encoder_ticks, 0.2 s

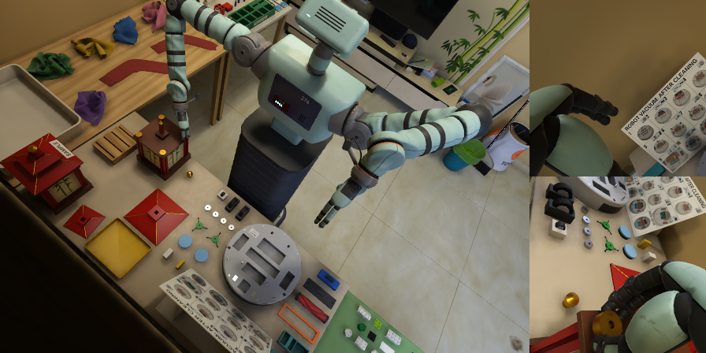R joints 19 96 -79 122 1 -1 53, 221 -348 194, 0 0 -100, 65 76 0, 17, tips 12 23 104, 21 53 105, 5 53 105. L joints 11 138 10 121 135 -61 57, 364 292 641, 1 0 -100, -100 -1 -1, 81, tips 13 10 103, 18 -89 104, 3 -90 105. Torso joints 438. Base. Camera 816 234 1320, -51 -15 -85, -59 78 22
2262,3135,1150,3437,2064,2037,2649,17,12,23,104,21,53,105,5,53,105,2178,3616,2164,3429,3582,1355,2699,81,13,10,103,18,-89,104,3,-90,105,438,0,0,2048

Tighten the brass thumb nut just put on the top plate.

1972,3100,1458,3476,2089,1892,2772,3,15,38,100,19,46,103,5,48,103,2180,3615,2162,3430,3581,1354,2700,81,13,10,103,18,-89,104,3,-90,105,438,0,0,2048
